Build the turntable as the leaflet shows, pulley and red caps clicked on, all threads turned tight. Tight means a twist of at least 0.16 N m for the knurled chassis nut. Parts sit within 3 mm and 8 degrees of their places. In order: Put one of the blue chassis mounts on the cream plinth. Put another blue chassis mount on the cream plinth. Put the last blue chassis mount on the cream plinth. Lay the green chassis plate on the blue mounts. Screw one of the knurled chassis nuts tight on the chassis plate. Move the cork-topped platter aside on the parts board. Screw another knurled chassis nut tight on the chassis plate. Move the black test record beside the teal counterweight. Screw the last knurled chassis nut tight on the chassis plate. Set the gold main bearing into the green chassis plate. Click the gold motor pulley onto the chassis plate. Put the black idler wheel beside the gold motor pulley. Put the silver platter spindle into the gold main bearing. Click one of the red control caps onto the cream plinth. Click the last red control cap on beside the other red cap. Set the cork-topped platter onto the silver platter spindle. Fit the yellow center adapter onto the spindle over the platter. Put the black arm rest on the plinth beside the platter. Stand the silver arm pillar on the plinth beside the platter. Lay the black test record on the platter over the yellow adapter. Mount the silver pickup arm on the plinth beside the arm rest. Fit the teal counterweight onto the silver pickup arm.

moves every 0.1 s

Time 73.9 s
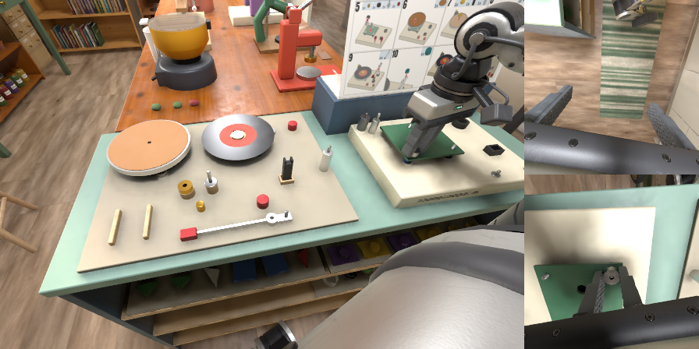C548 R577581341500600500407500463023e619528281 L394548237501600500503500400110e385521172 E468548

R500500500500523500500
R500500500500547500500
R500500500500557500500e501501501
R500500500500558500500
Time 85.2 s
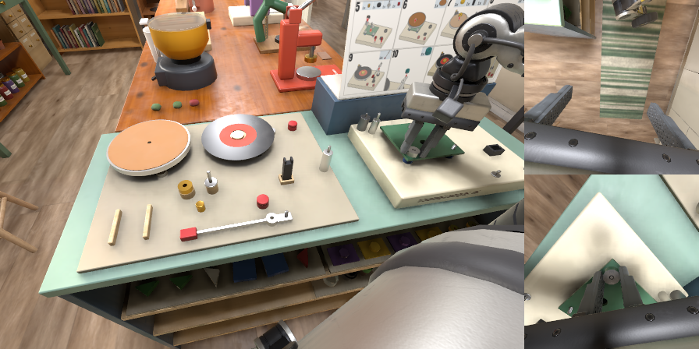C548 R577581341500600500405500530023e619527281 L394548237501600500503500400110e385521172 E468548

R500500500500492500500
R500500500500520500500
R500500500500543500500e501501500
R500500500500553500500
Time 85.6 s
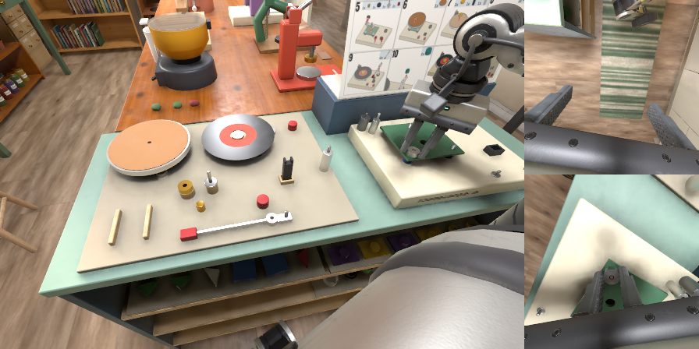C548 R577581341500600500424500565023e619527281 L394548237501600500503500400110e385521172 E468548

R500500500500554500500
R500500500500553500500e501501500
R500500500500553500500
R500500500500553500500
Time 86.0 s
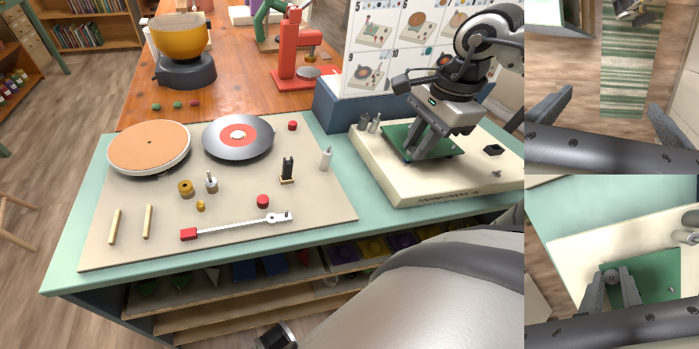C548 R577581341500600500494500600023e619527281 L394548237501600500503500400110e385521172 E468548

R500500500500553500500e501501501
R500500500500554500500
R500500500500554500500
R500500500500553500500e501501500
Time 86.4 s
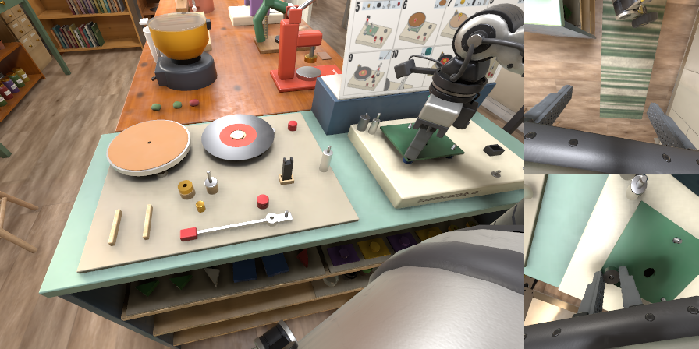C548 R577581341500600500569500573023e619527282 L394548237501600500503500400110e385521172 E468548

R500500500500553500500
R500500500500553500500
R500500500500553500500e501501501
R500500500500554500500
